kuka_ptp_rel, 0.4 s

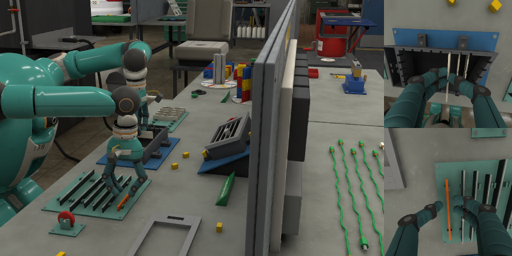R joints 118 77 -88 77 -75 90 25, 580 -363 42, -5 0 -100, -100 1 5, 19, tips 0 -19 145, 12 17 147, -12 17 147. L joints 129 32 -77 79 -78 99 -15, 504 -30 84, -1 10 -99, -1 -99 -10, 0, tips 0 7 144, 12 -6 146, -12 -6 146. Torso joints 371. Base. Camera 972 -1312 554, -21 92 -32, 97 22 0

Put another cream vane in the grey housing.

R: GRIP(19.3)
L: PTP_REL {A1 -0.75, A2 -0.91, A3 -0.09, A4 -2.32, A5 0.85, A6 0.70, A7 -1.83}
L: GRIP(0.6)
